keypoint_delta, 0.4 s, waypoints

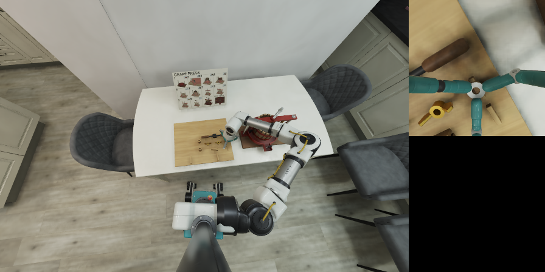R 167 1013 371, 0 100 0, 60 0 -80, 17, tips 0 -14 166, 13 7 167, -14 8 167. Base. Camera 1772, 0 92 39, 100 0 0

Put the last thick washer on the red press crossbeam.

R500486500509500487491500511t500501499i498499499m503498499 B500500500
